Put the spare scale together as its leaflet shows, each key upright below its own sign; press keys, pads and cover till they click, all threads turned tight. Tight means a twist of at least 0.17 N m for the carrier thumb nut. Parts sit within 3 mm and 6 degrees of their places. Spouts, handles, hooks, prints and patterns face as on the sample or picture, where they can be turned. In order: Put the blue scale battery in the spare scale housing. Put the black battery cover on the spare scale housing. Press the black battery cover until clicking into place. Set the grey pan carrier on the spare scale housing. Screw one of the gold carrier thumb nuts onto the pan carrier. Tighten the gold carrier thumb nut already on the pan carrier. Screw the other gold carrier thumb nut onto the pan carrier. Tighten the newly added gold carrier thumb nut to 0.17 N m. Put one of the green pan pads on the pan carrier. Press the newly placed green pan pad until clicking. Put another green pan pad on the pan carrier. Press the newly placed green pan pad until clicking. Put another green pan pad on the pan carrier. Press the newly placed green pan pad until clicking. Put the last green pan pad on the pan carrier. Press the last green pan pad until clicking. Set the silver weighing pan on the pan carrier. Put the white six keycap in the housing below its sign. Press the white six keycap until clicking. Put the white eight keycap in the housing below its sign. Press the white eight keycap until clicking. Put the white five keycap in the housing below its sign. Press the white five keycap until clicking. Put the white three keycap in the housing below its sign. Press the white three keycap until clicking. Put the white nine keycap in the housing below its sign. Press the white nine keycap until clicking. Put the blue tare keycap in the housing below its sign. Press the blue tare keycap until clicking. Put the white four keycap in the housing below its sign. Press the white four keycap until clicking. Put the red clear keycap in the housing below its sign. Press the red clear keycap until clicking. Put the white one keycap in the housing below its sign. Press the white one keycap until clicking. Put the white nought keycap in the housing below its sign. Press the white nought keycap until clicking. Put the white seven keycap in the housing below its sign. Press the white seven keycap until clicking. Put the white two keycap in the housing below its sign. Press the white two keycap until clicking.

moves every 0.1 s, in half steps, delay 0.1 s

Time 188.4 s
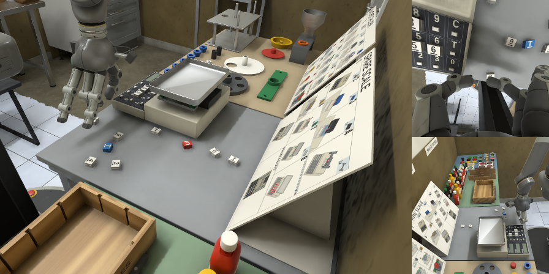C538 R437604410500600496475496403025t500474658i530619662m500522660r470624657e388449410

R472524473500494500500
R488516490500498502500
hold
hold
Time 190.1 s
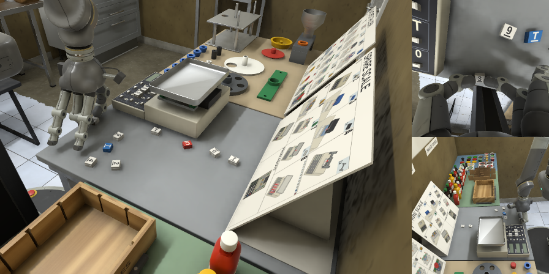C538 R433614406499600497478496403015t500479659i530619662m500516661r470624657e396453410

Ri500502498r500494505
Rt500502499i500501499m500497499r500493506
Ri500501499r500494505
Rr500494504
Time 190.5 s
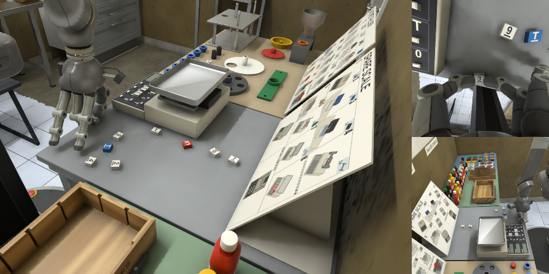C538 R433614406499600497478496403015t500478658i530617664m500516660r470619662e396453410

R500492500i500502498r500495503
R502476502
R509460516500502500500
R524448537500510500500
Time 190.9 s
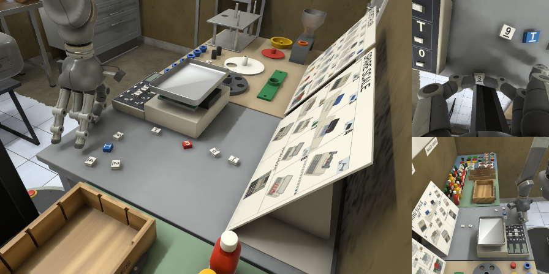C538 R434610407499600497478496403014t500478658i530614666m500516661r470613665e391451410

R542450560500518500500
R555462581500522500500
R558476587500522500500
R555484583500522500500
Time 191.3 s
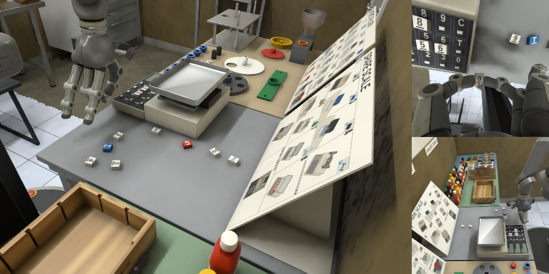C538 R443600422499600497464497407014t500478658i530613667m500516661r470613665e388451416

R544496564500516500500
R528510539500508500500
R515514521
hold
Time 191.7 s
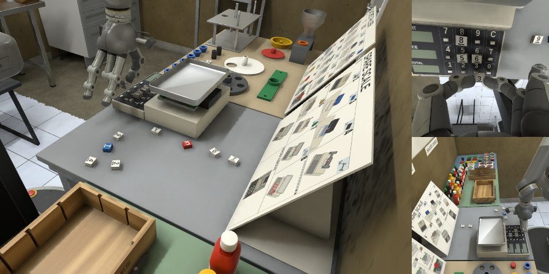C538 R451601434498600496455495411014t500478658i530613667m500516661r470613665e392455424

R500500500502500498500
hold
hold
R500506500500502500500
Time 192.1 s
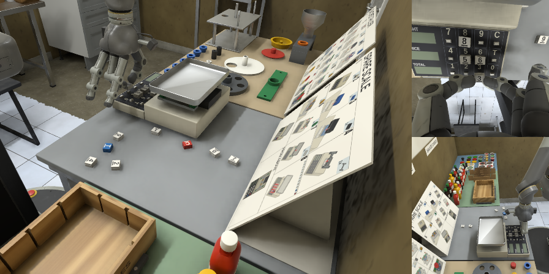C538 R452601434499600497455497411014t500478658i530613667m500516661r470613665e392455423

R498510500500504500500
R498510498
R500510498i500504497r500500501
R500508500t500501500i500501499m500499500r500500501
